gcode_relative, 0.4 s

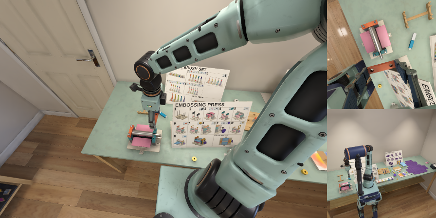R 299 215 266, 0 -1 -100, 100 -8 0, 75. Base. Head 6 53. Camera -8 143 754, 60 6 -80, 11 -99 0

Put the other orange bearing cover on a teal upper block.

G91 G1 X-6.4 Y15.1 Z-79.5 A0.3 B0.1 C3.0 S66.6
